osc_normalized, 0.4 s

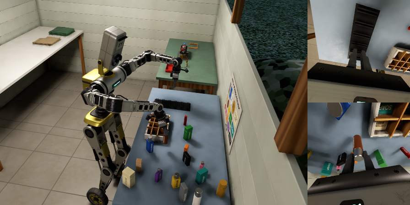R 531 -89 152, 31 15 -94, -45 89 0, 27. L 389 460 196, 0 0 -100, 25 -97 0, 13. Base. Camera 924 -1293 1189, -32 78 -54, 91 41 5

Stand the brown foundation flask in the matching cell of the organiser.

[-0.372, 0.574, 0.139, -0.008, -0.001, 0.351, 0.73, 0.000, 0.000, 0.000, 0.000, 0.000, 0.000, 0.77, 0.000, 0.000, 0.000]
